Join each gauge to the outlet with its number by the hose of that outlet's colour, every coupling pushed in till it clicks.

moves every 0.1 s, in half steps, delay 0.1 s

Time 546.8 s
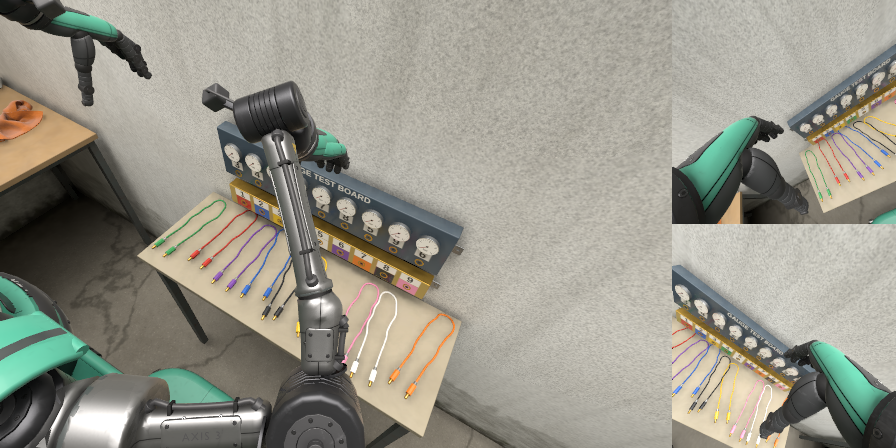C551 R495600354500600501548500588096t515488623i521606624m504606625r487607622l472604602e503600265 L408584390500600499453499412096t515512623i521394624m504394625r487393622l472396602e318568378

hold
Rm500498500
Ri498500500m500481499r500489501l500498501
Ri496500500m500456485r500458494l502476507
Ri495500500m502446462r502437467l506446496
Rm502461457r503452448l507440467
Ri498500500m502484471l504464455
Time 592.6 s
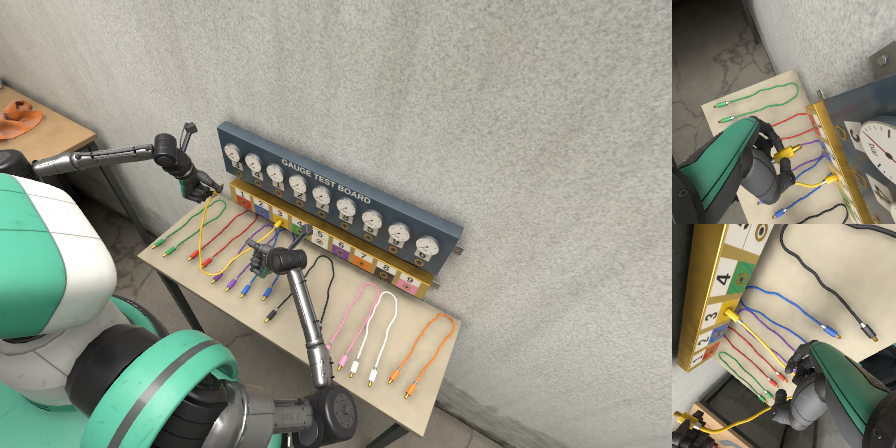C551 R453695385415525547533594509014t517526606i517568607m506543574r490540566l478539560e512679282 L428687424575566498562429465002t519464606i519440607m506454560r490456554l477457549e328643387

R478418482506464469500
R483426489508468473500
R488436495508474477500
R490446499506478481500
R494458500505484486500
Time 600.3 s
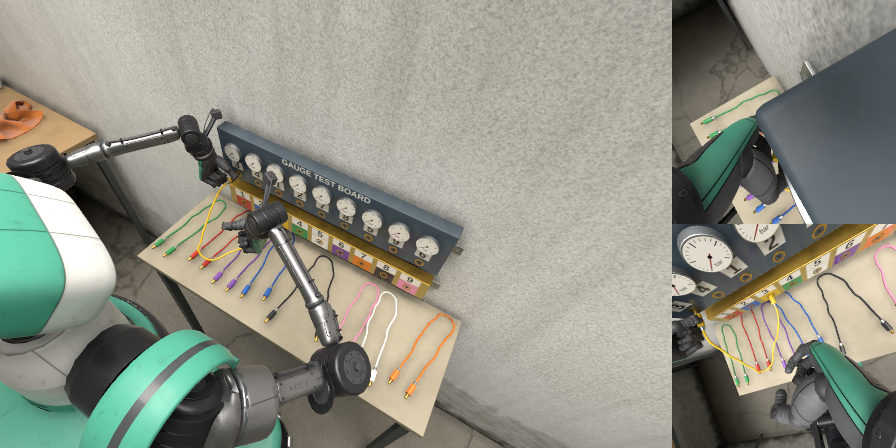C551 R448674381414547523551581529014t517526606i517568607m506543574r490540566l478539560e515669297 L437686438571569486560431461000t517462605i518439606m506455562r490457556l478458551e344642393

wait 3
L502498506
hold
hold
L505498510
L509498513
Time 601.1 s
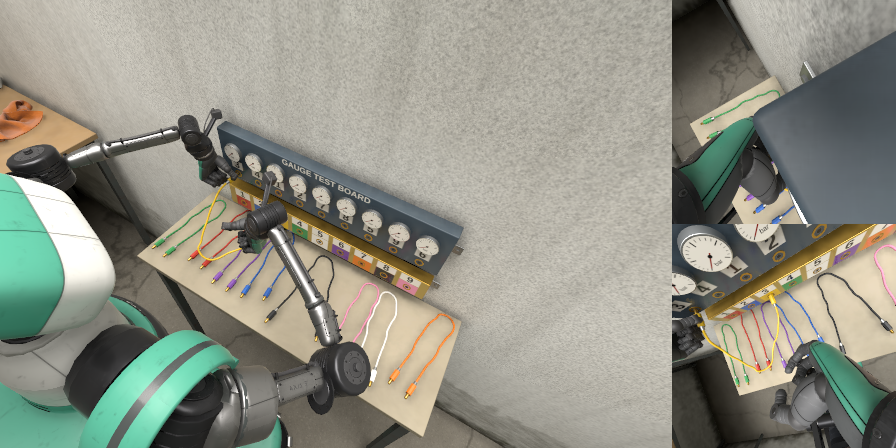C551 R448674381414547523552581529014t517526606i517568607m506543574r490540566l478539560e515669297 L437686438571569486560431461000t516462604i518439606m506455562r490457556l478458551e344642393

L511496517
L514494521t509473480
L518492523t508473478i508531478
L520490524
L522488524
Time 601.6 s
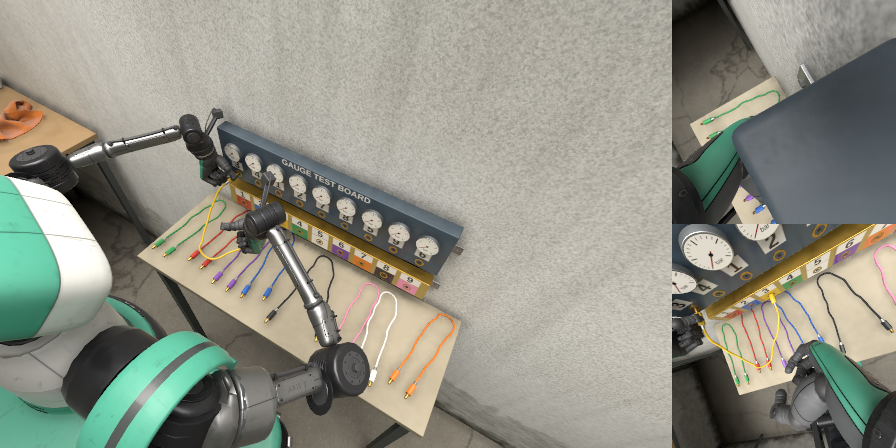C551 R447673381414547523552580529014t517526606i517568607m506543574r490540566l478539560e515669297 L438686440571569486561431462000t512459603i518437606m506455562r490457556l478458551e347643394

L520488522
L515492515t510475480i508532476
hold
hold
hold
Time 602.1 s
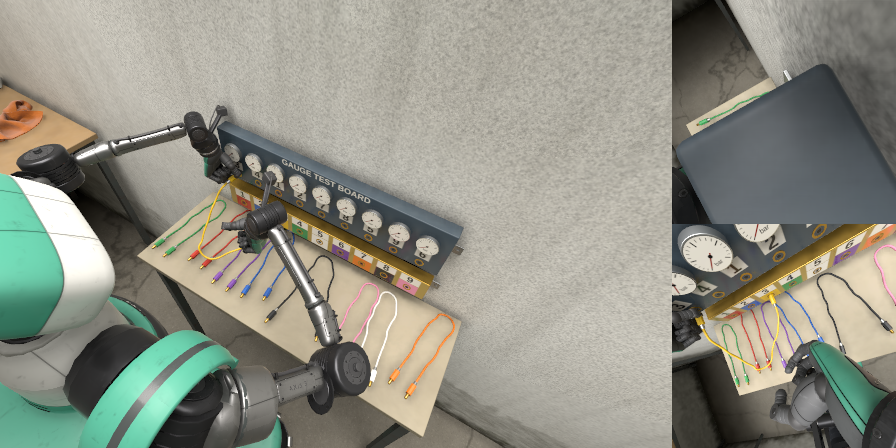C551 R448673381414547523552581529014t517526606i517568607m506543574r490540566l478539560e515669297 L439686441571569486561430461000t513459603i518436608m506455562r490457556l478458551e349642394

hold
hold
hold
hold
hold
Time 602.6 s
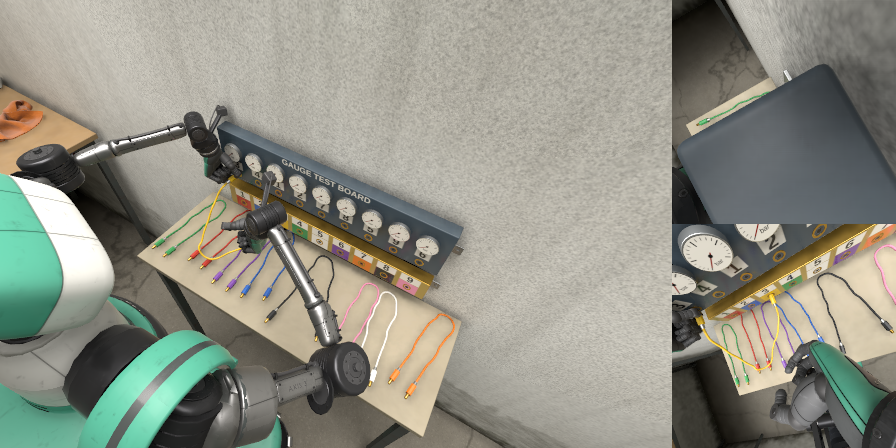C551 R448673381414547523552581529014t517526606i517568607m506543574r490540566l478539560e515669297 L439686441571569486561430461000t513459603i518436608m506455562r490457556l478458551e348642394

L509490511
L511490513
L513490515
L513488515
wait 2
L513488517
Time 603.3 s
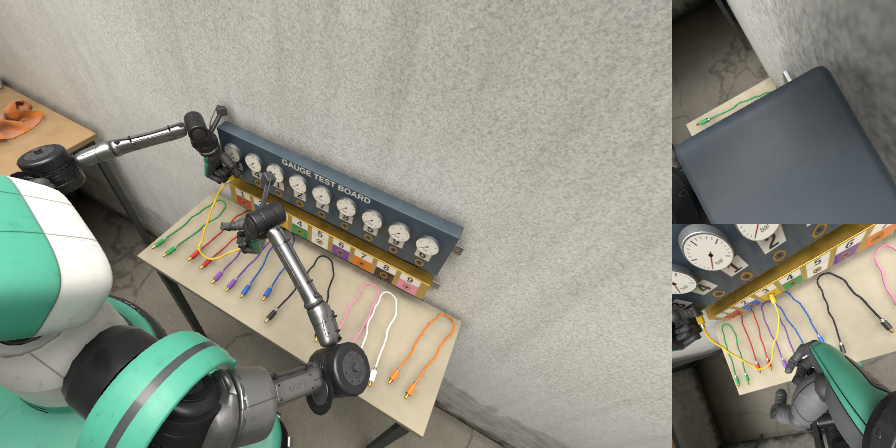C551 R447673381414547523552580529014t517526606i517568607m506543574r490540566l478539560e515669297 L440686442571569487561430462000t512458603i518436608m506455562r490457556l478458551e349642394

L516488519
L516488521
L518488521
hold
L516488521
hold
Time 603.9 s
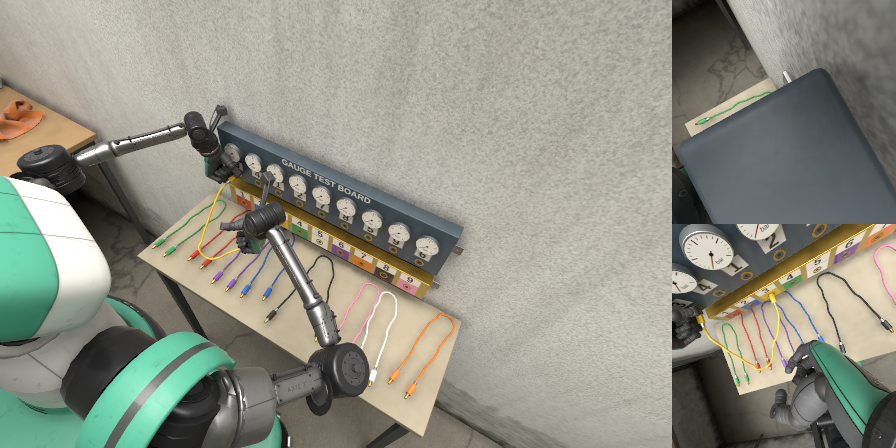C551 R447673381415547523552580529014t517526606i517568607m506543574r490540566l478539560e515669297 L440686442572569488560430462000t511458603i518435608m506455562r490457556l478458551e349643394

hold
L520484518
L522482518
L518480519
L514480521
L510484523
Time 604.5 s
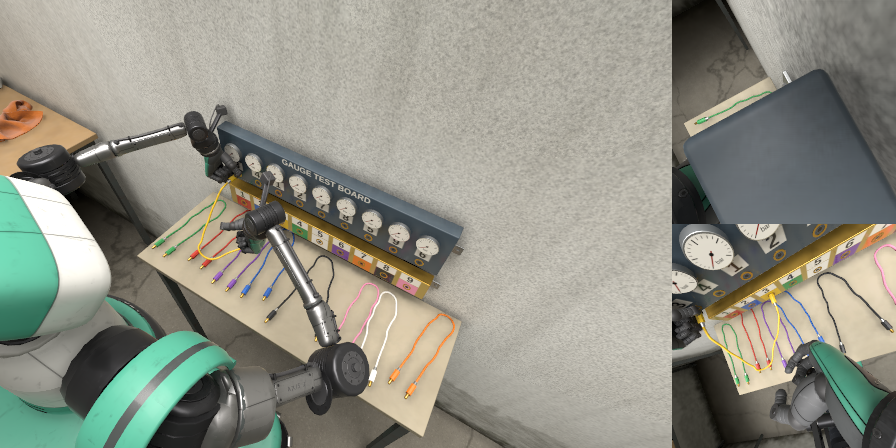C551 R447673381415547523552580529014t517526606i517568607m506543574r490540566l478539560e515669297 L440685442572569488560430462000t512457602i517434608m506455563r490457556l478458551e349643394

L508486523
L508490523
L510494523
L512496523
L514498521
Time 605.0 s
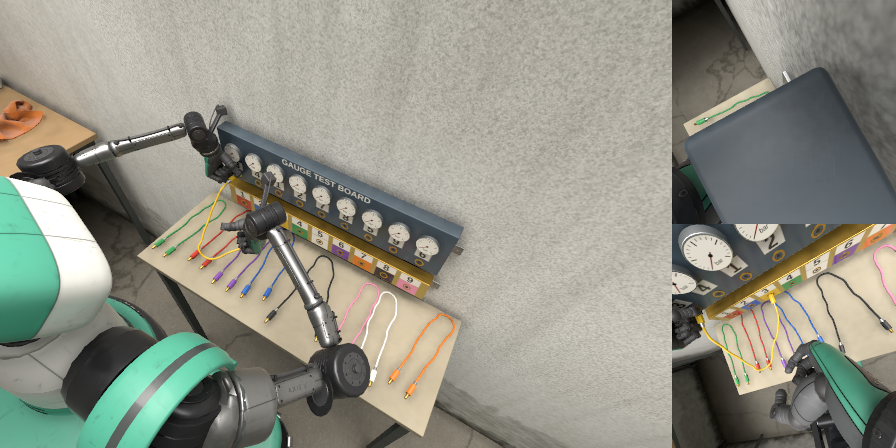C551 R447673380415547523552580529014t517526606i517568607m506543574r490540566l478539560e515669297 L440685442572569488560430461000t512457602i517434608m506455563r490457556l478458551e349643394

L518498519
L520496518
L521492516
L521488516
L520486518
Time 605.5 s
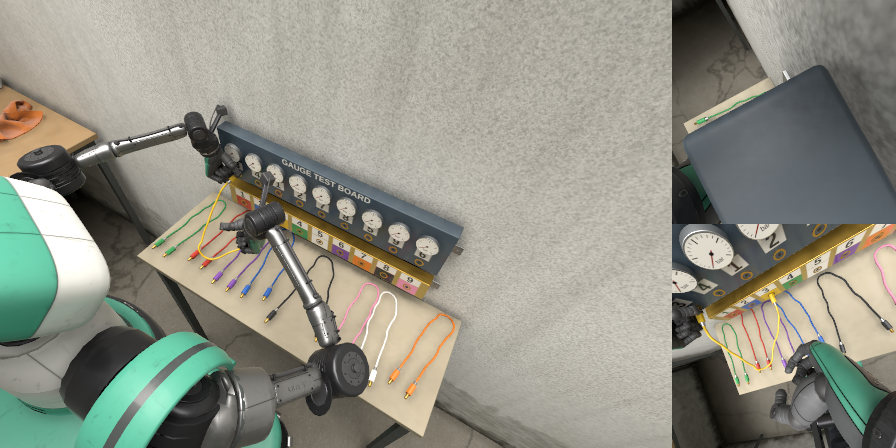C551 R447673381415547523552580529014t517526606i517568607m506543574r490540566l478539560e515669297 L440685442572569488560430462000t512457602i517434608m506455563r490457556l478458551e350643394

L516484519
L514486521
L514490521
L514490521
hold
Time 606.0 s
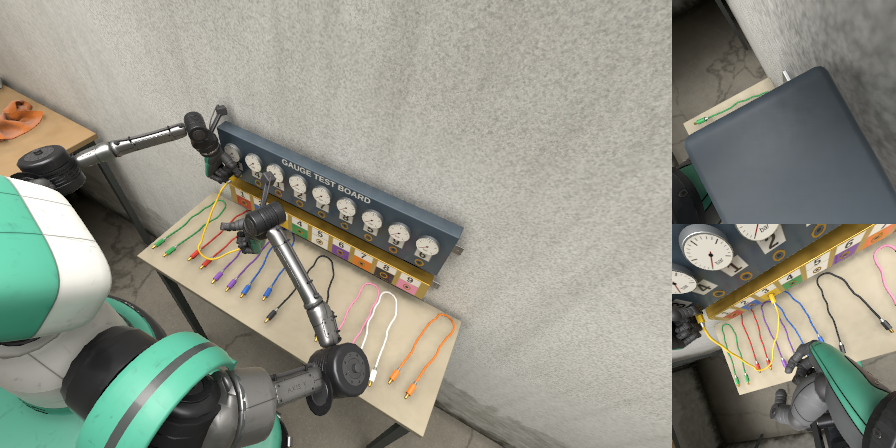C551 R447673380415547523552580529014t517526606i517568607m506543574r490540566l478539560e515669297 L440685442572569488560430461000t512457602i517434608m506455563r490457556l478458551e349643394

hold
L511492515
L509496511
L504498506
L502502502
L500504498
